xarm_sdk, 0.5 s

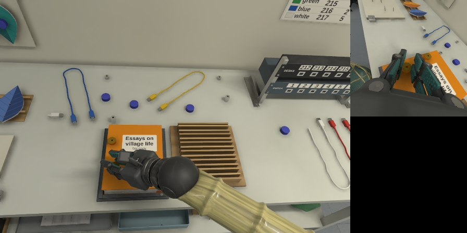R 479 188 906, -10 79 -61, 99 12 0, 22. Camera 306 -67 1522, 53 29 -80, 60 -79 11
arm.set_servo_cartesian([478.9, 187.7, 905.6, 179.9, -52.4, 97.1])
arm.set_gripper_position(169)

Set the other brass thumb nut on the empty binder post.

arm.set_servo_cartesian([477.1, 207.7, 897.1, 179.9, -52.5, 97.0])
arm.set_gripper_position(3)
